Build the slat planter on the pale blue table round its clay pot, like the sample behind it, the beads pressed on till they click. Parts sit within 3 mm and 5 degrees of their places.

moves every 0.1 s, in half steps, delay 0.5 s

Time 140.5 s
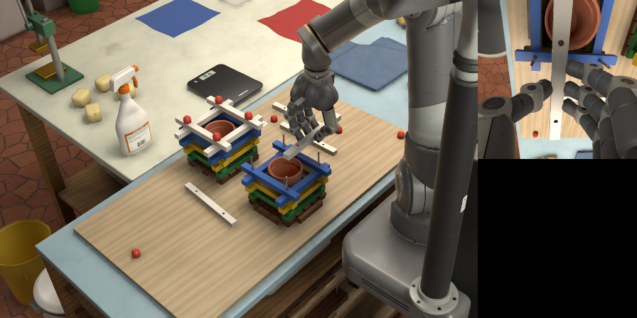C539 R519754581495600506431492572012t500482674i530518677m500518677r470518678e567627508

hold
hold
R508500498
R514502492t500519492i500487495m500487495r500487495
R514502492
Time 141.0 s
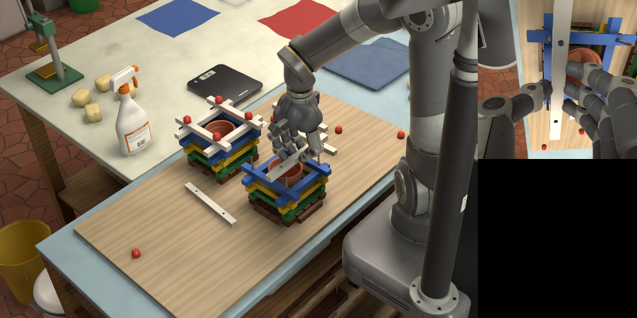C539 R511755567495600506431493572012t500482674i530518677m500518677r470518678e566627504

R510504494
R506508496
R502510500
R500512500
R500516500
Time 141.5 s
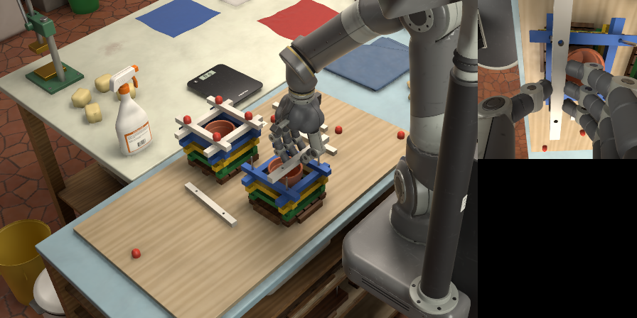C539 R512756567495600505431493572012t500482674i530518677m500518677r470518678e566627503

R500530500
R500542500
R500540500
R500530500t500515494i500491497m500491497r500491497
R500514500t500505498i500497499m500497499r500497499
